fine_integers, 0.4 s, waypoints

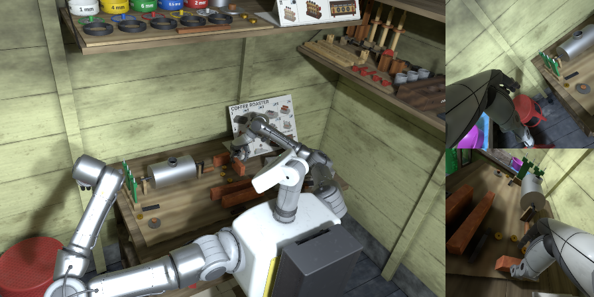R 705 -269 98, -4 -7 -100, 32 94 -8, 25, tips 14 21 134, 17 77 136, 7 47 80, -11 43 71. L 483 470 321, 0 0 -100, -100 0 0, 104, tips 9 10 133, 25 -112 135, 7 -113 135, -11 -113 131. Base. Camera -503 579 1202, 70 -43 -58, -48 -87 7
70514,-26869,9771,-5029,-30699,1187,2480,1373,2106,13404,1658,7731,13574,670,4680,8030,-1081,4305,7117,48349,46990,32106,22197,-22190,-12,10370,877,989,13310,2491,-11247,13484,652,-11254,13532,-1133,-11321,13129,0,0,0

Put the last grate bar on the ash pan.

69161,-26171,9637,-8483,-29729,1841,1206,1432,2573,13410,1647,6654,13483,632,4693,8028,-1081,4305,7127,48344,46994,32120,22206,-22195,-13,10370,877,987,13310,2491,-11248,13484,653,-11253,13532,-1133,-11321,13129,1,15,0
